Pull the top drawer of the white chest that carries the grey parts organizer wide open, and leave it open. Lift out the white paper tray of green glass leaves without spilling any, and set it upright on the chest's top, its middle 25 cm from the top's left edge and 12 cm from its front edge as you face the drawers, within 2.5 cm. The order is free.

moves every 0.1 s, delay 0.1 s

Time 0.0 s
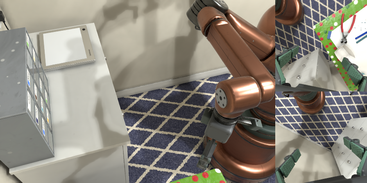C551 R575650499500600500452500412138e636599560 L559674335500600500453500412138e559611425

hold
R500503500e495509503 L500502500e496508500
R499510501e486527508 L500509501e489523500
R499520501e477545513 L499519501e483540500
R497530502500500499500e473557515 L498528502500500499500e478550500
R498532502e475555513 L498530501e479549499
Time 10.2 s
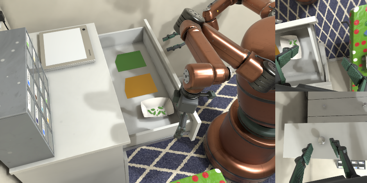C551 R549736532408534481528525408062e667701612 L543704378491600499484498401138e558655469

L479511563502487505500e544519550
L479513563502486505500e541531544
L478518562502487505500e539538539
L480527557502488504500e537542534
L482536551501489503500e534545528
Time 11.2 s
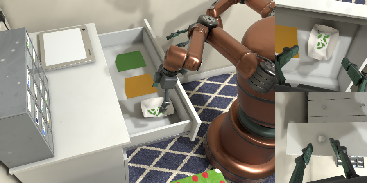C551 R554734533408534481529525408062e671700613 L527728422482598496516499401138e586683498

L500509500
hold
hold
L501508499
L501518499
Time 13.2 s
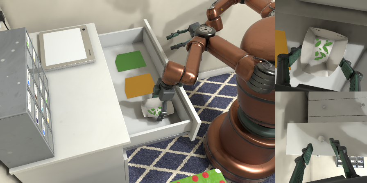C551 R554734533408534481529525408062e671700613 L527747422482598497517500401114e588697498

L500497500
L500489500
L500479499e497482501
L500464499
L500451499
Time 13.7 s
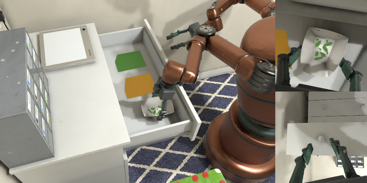C551 R554734533408534481529525408062e671700613 L527744422481598497517500401114e588695498

L497441499
L493436498
L487434496e485452492
L481436494e483453489
L477442493e481456485
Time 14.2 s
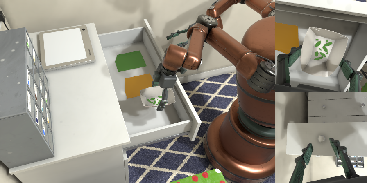C551 R554734533408534481529525408062e671700613 L526724421481598497517500401114e584679497

L475450492e481464484
L479462493
L484473494
L491485497
hold
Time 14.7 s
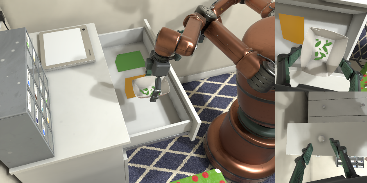C551 R554734533408534481529525408062e671700613 L516702418482598497517500401114e577664491

hold
hold
L491500499500499501500
L480500498
L464500497500498500500
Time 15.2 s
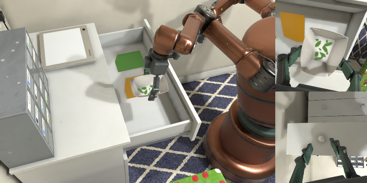C551 R554734533408534481529525408062e671700613 L514700418481598497517500401114e576664490

L452501496500497500500
L442501495500497500500
L437501494500496501500e468497469
L434501494500496501500
L432501494
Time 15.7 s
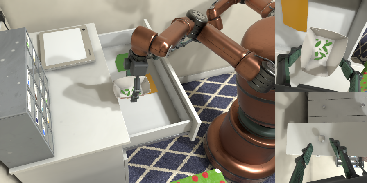C551 R554734533408534481529525408062e671700613 L493701416483598496521499402114e566664481

L432501495501497501500
L431501495501497502500
L432501495501496502500
L434501495500496502500
L440506495500497502500
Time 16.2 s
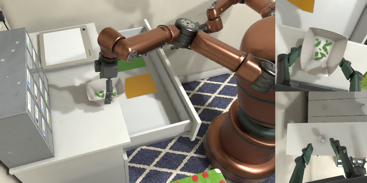C551 R554734533408534481529525408062e671700613 L466701413483598495526500404114e552663463

L450512496500497502500
L466516497
L481517498
L492512500
hold
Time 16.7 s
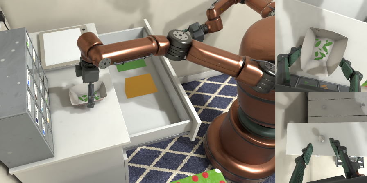C551 R554734533408534481529525408062e671700613 L449707412483598494530499405114e543664444

hold
L500501500
hold
hold
L500501500501500500507
hold
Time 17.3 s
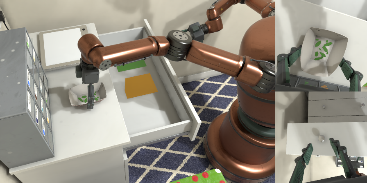C551 R554734533408534481529525408062e671700613 L449707412481598494530500404114e543665445

hold
L501499499500500500500
L503494500500500500517
L507488501
L514478504
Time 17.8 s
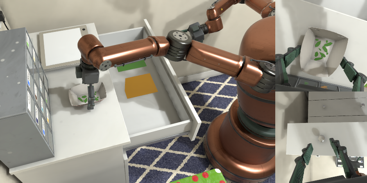C551 R554734533408534481529525408062e671700613 L449708412482598495530500404124e543665445

L524467506
L534461510
L543460512
L547464514
L547470514
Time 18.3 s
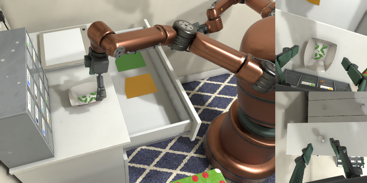C551 R554734533408534481529525408062e671700613 L461694415481598495529501404138e548659454

L541476512
L533482509e518490523
L522489505e513489514
Le509489507
hold
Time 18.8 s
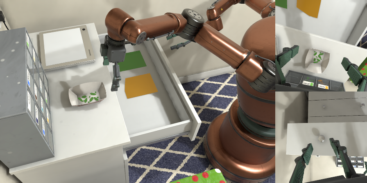C551 R554734533408534481529525408062e671700613 L475686419481598495529501404138e557655468

L501499500
hold
hold
hold
hold
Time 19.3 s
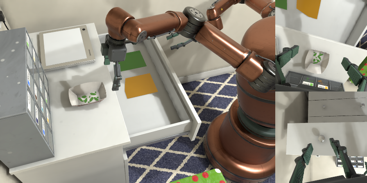C551 R554734533408534481529525408062e671700613 L475685420482598495530500404138e558653468

hold
hold
hold
hold
hold
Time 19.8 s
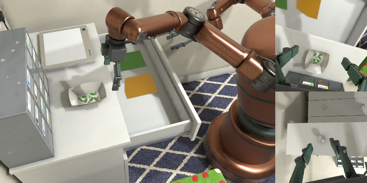C551 R554734533408534481529525408062e671700613 L475685420482598495530500404138e558653468

done
